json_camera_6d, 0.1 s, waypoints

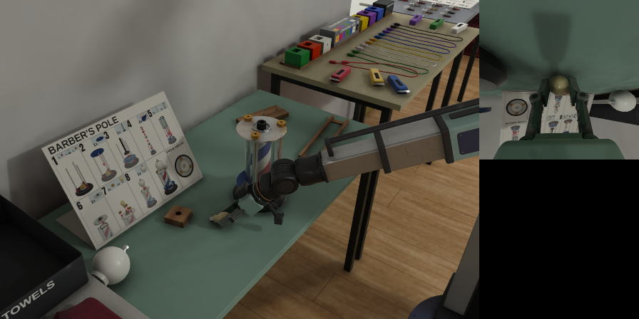R -37 162 1305, -66 52 54, -23 55 -81, 34. Base. Camera 893, 0 -83 -56
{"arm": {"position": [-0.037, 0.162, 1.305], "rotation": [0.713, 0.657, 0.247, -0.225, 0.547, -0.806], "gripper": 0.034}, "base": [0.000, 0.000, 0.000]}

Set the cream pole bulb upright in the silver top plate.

{"arm": {"position": [-0.036, 0.116, 1.275], "rotation": [0.707, 0.662, 0.249, -0.226, 0.545, -0.808], "gripper": 0.031}, "base": [0.001, 0.000, 0.000]}
